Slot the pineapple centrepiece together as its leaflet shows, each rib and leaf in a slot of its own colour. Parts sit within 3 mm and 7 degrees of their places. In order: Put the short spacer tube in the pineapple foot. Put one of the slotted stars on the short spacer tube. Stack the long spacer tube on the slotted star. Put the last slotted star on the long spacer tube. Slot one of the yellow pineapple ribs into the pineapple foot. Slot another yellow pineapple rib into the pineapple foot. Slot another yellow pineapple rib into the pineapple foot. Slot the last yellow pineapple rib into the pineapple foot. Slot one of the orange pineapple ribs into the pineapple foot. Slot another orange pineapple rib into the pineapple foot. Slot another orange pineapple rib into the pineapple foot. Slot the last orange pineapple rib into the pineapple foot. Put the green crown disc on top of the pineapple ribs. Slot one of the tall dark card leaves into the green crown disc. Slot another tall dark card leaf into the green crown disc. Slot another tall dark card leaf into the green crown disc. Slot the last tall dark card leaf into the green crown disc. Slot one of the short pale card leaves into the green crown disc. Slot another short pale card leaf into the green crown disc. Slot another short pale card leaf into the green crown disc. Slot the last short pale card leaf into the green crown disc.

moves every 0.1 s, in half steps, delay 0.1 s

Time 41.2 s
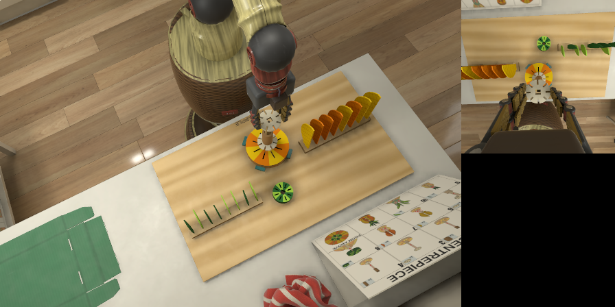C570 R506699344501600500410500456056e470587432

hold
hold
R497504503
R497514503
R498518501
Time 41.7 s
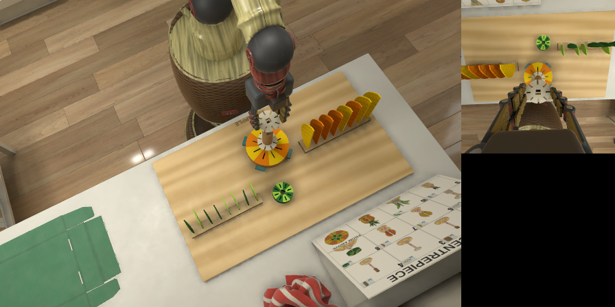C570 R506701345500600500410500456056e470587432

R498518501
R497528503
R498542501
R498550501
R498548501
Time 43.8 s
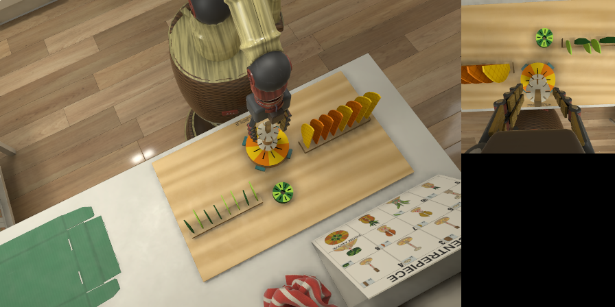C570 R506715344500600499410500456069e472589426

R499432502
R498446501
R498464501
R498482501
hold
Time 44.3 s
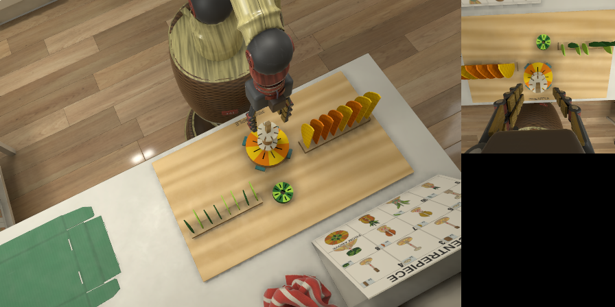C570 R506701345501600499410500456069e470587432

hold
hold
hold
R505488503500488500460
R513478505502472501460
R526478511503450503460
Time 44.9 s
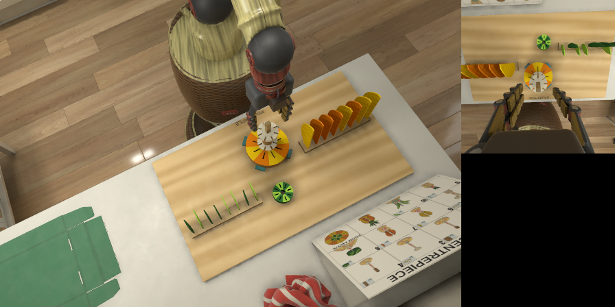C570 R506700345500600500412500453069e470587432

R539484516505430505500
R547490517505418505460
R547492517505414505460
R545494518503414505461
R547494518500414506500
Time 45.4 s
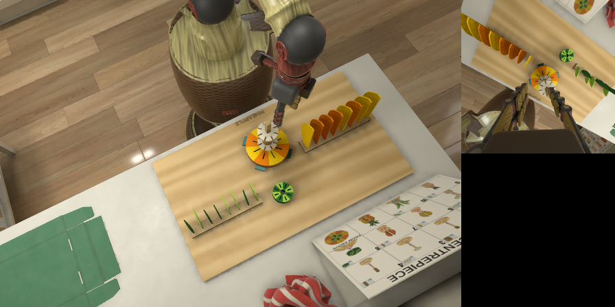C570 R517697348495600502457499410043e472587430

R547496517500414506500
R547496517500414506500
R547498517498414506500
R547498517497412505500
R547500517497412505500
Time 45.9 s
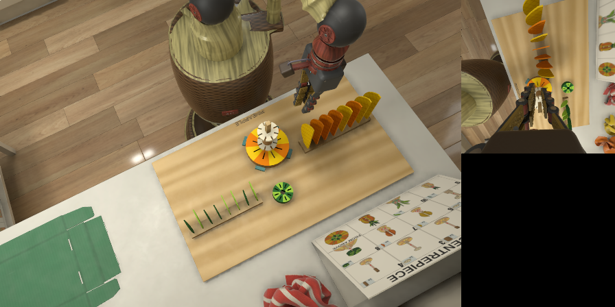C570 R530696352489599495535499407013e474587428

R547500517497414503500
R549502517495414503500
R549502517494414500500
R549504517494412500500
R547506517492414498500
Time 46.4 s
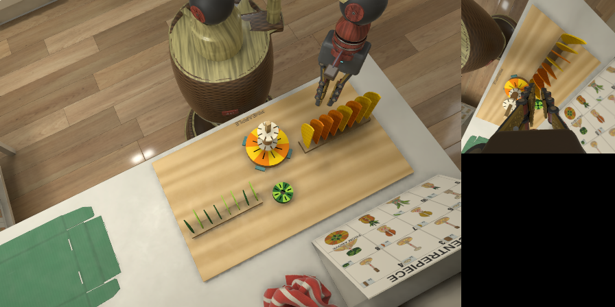C570 R543698356493598482592499461013e475587430

R545510516492418498500
R543512517494422498500
R536516514497434497500
R526520511497448497500
R513522507499472498500
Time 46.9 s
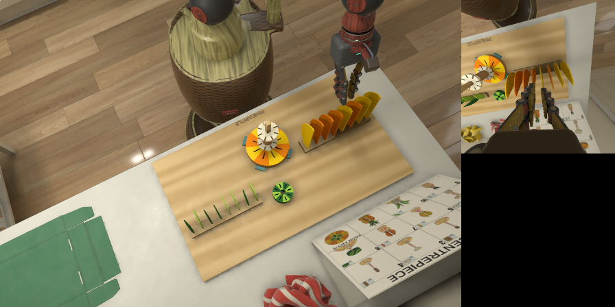C570 R556701360509597477595499533013e474587431

R503520505499490498500
R498512501
hold
hold
hold
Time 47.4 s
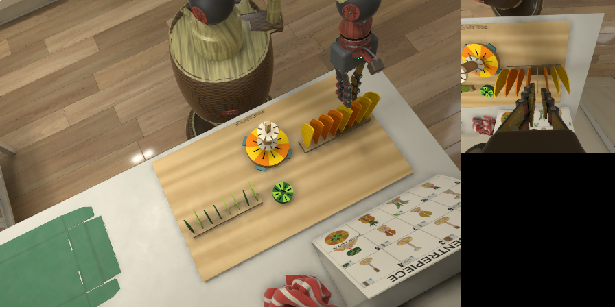C570 R558706361513597478589499545013e475587430

R497516503
R495536503502502501500
R495548503
R498544501
R497534503
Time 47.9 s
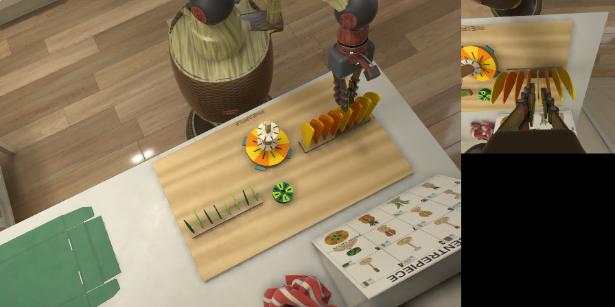C570 R557712361512597479590498544013e478588428

R497522503
R498508501
hold
hold
hold
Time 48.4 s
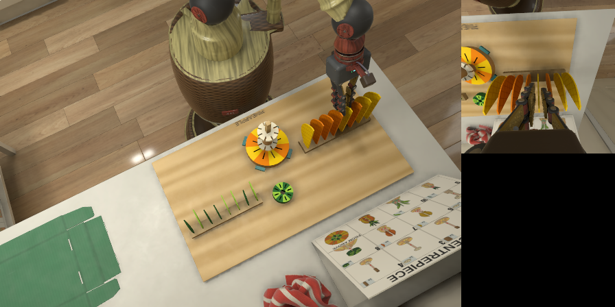C570 R557718361512597478590498544013e481589426

R498498501500500500487
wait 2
R499496504
hold
R498496501
hold
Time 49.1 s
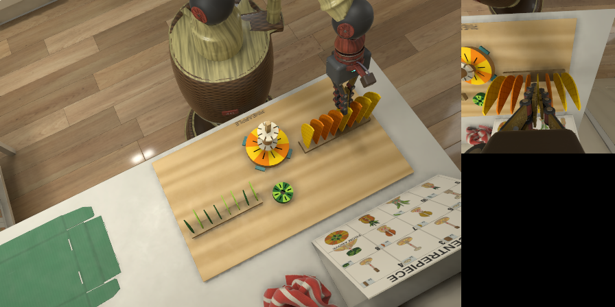C570 R558719361512597478590498544002e481589426

hold
hold
hold
R498486501
R498466501
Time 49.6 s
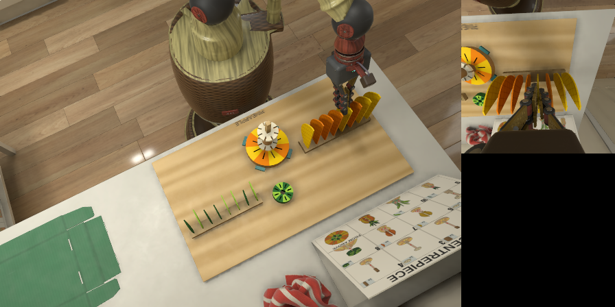C570 R558718361512597479590498544002e481589426

R498436501
R498402501
R499378502
R499366502500500500500
R498368499500502500500
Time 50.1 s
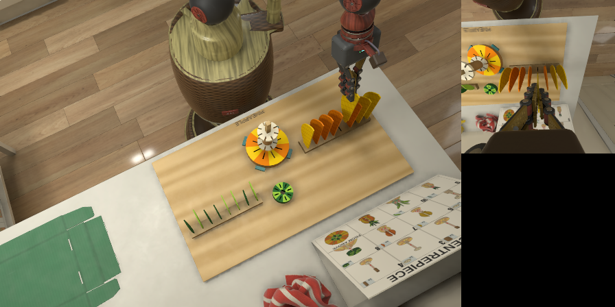C570 R557696361513597478590498544002e473587432

R496378499500504500500
R487400493499522502500
R472430482499554502500
R459458475502578501500
R451474473502590501500
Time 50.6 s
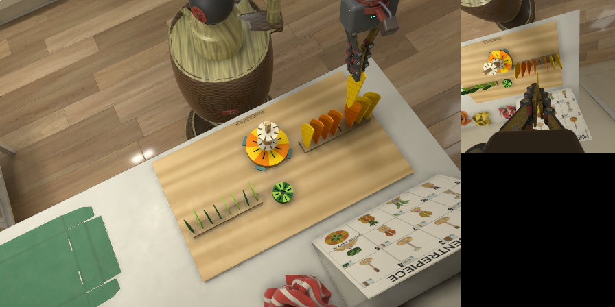C570 R554671359507597476598498519002e466585436

R447482472499596502500
R446484469499596504500
R446488471499596502500
R447490472499598502500
R447492472499598502500
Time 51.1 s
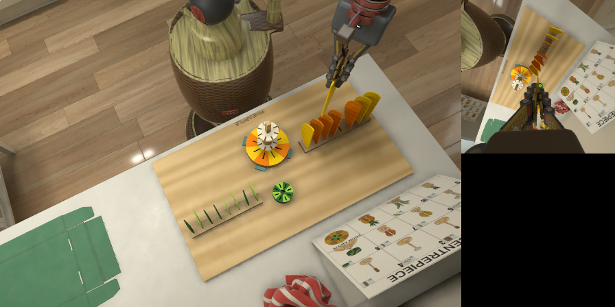C570 R541667351486597480578499438002e471585432

R447492472499596502500
R447494472499596502500
R447496474501596502500
R447498474501594502500
R447500472499594502500
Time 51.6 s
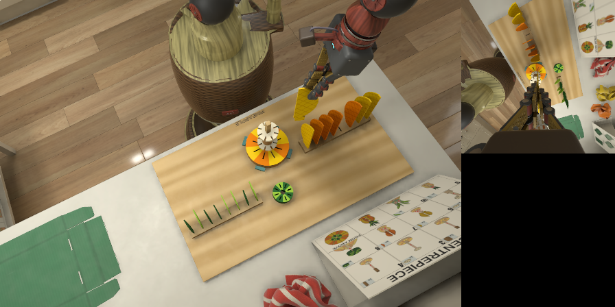C570 R528666343475597500501500400002e478585424

R449500472500594500500
R449500474500594500500
R453504475500590500500
R456506478499584502500
R465518483499566502500
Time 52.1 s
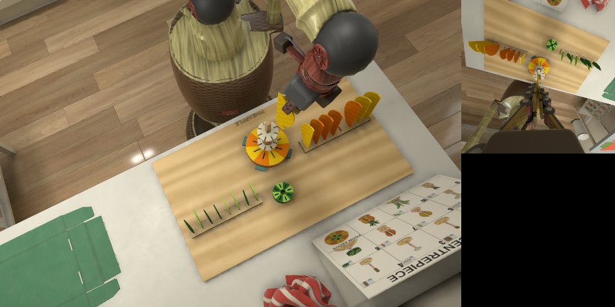C570 R515667335484597519425501434002e479587415

R478538490498540501500
R490546497498518499500
R496538501
R497522503
hold
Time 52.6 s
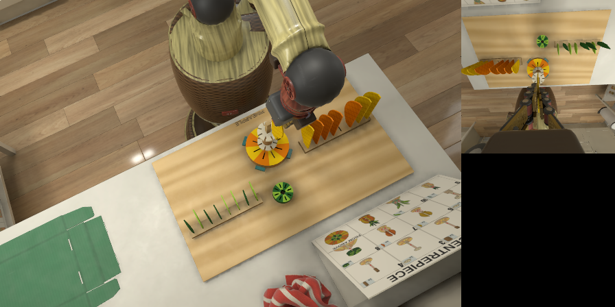C570 R512677332489597523410500456002e479588411

hold
R498496501
hold
hold
R497514503
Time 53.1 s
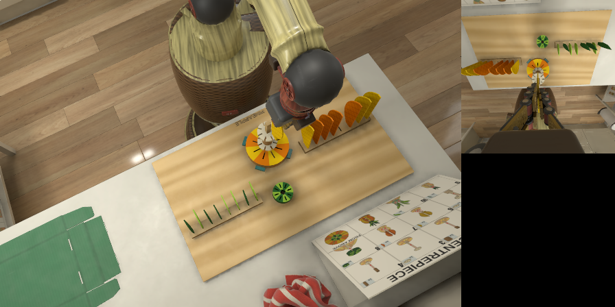C570 R512677333489597522410500455002e479588411

R497530503
R497536503
R497528503500500500500
R497524503
R497524503
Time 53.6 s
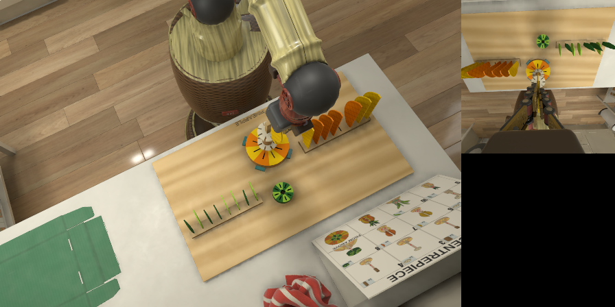C570 R512685333489597523410500455002e480589409

R498542501
R498560501
R498568501
R498566501
R497560503
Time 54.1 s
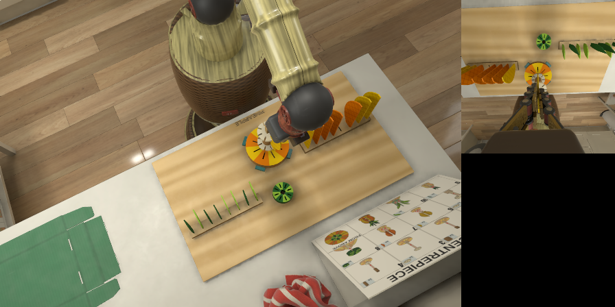C570 R512700333489597523410500455002e481591406

R497554503
R499538504
R497524503
R498510501
hold
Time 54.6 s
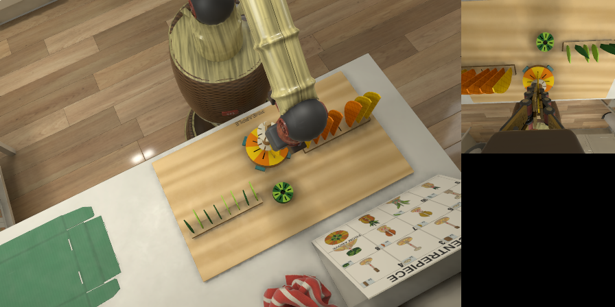C570 R512711333489597523410500455002e483593401

hold
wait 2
R499498502
R499504502
R498508501
R498514501
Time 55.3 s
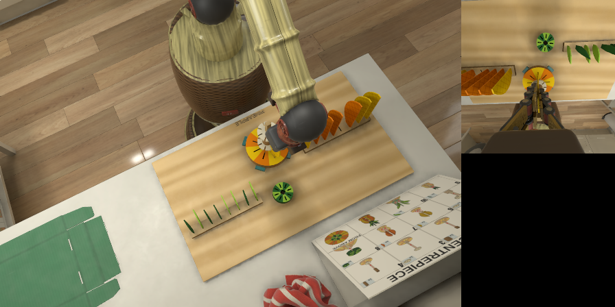C570 R512713333489597523410500455002e483594401

R498518501
R498516501
R498508501
R497502503
hold
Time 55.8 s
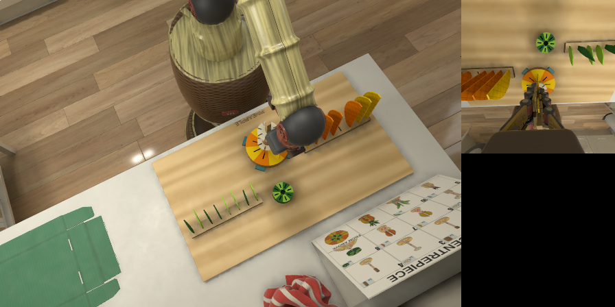C570 R512716333489597523410500455002e484595399

hold
hold
R498498501500500500510
R498498501500500500507
hold
hold
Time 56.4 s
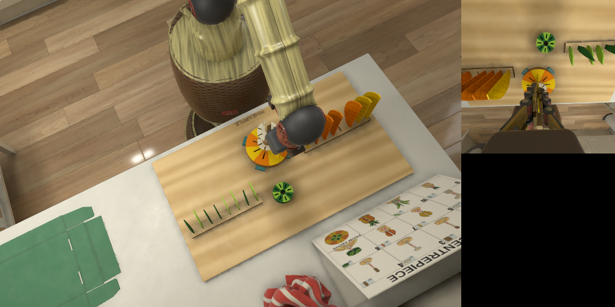C570 R512716333489597523410500455003e484595399

hold
hold
hold
hold
R499476502
R499454502
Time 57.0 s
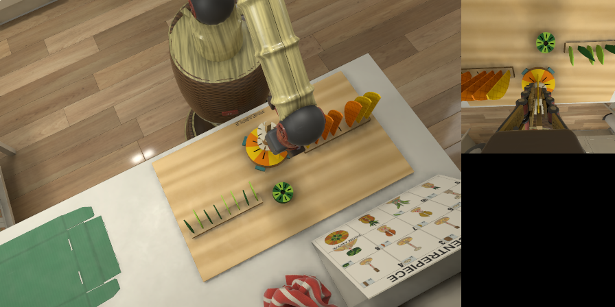C570 R512717333489597523410500455013e484595399

R498432501
R501426504498500499500
R518440517487500493500
R538466535475500485500
R557484550462502480500
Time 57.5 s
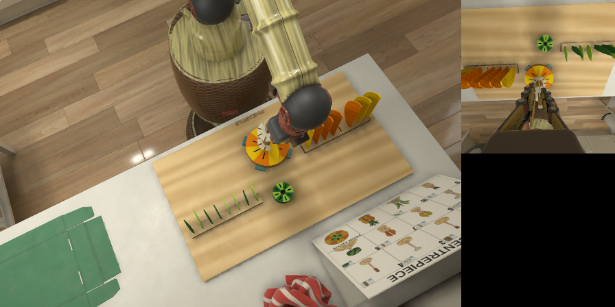C570 R514702334491598519411500455013e481590408

R570494558455502476500
R566504555453500475500
R555516543459500477500
R534540528475500483500
R515558512
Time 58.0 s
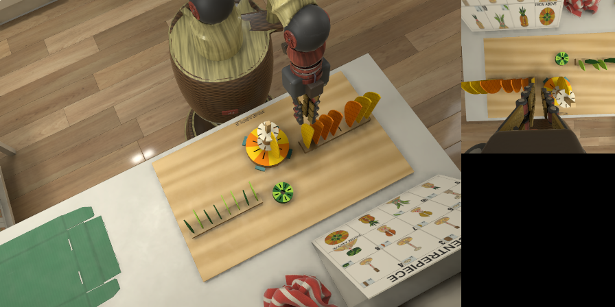C570 R530702347510598480410501456013e468588436

R505562503
R501554502
R497538503
R495522505
R497510503
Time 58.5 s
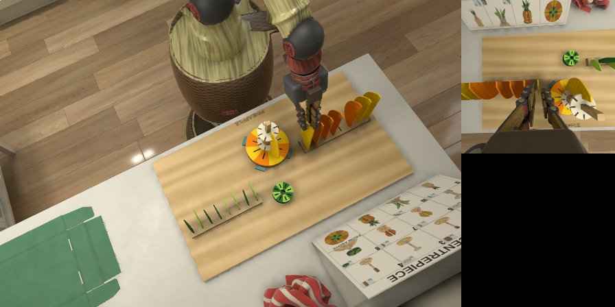C570 R532717348513597477410502456013e471590432

hold
R498498501
hold
R497496503500500500487
hold
Re509492488
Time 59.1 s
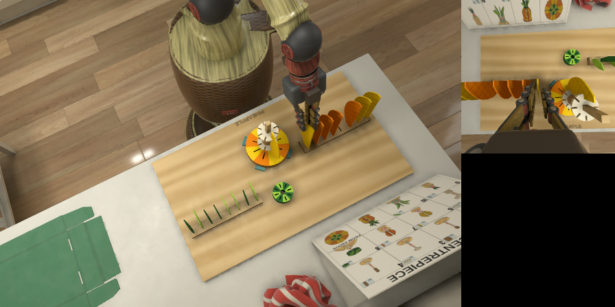C570 R532719349514596477410502456013e472590431

hold
hold
hold
R498496501
hold
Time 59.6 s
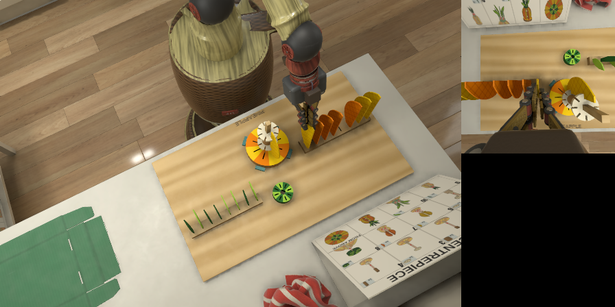C570 R532719349513596477410502456003e472589431

hold
hold
R498494501
R498480501
R498458501
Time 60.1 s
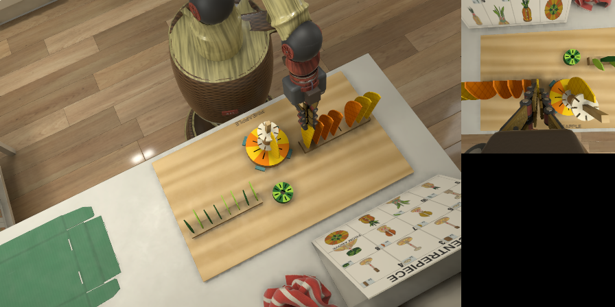C570 R532718349513596477410502456002e472589431

R498428501
R498402501
R494382500500494500500
R488374497499488502500
R477378494501474502500
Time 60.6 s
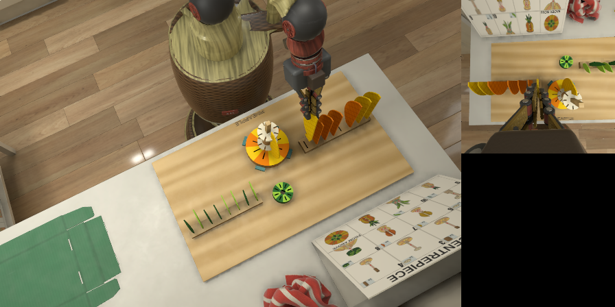C570 R531699349514596477411502454002e465587440

R463388490502458501500
R448406486500442500500
R438422486499432502500
R432438484499424502500
R430450484499418502500
